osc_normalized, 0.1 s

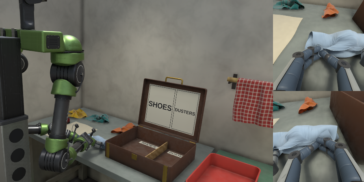R 451 -64 816, 85 0 -52, -1 -100 -1, 0, tips 0 -6 143, 12 2 144, -12 7 145. L 439 69 808, 84 1 -54, 0 -100 0, 0, tips 0 10 145, 12 -2 146, -12 -2 146. Base. Camera -603 -1075 1532, 80 56 -23, 58 -81 5

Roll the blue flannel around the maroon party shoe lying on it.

[0.004, 0.004, 0.010, 0.005, -0.008, 0.000, 1.00, 0.000, 0.000, 0.000, 0.000, 0.000, 0.000, 0.000, 0.000, 0.000, 0.000, 0.000, 0.000, 0.000, 0.000, 0.000, 1.00, 0.000, 0.000, 0.000, 0.000, 0.000, 0.000, 0.000, 0.000, 0.000, 0.000, 0.000, 0.000]
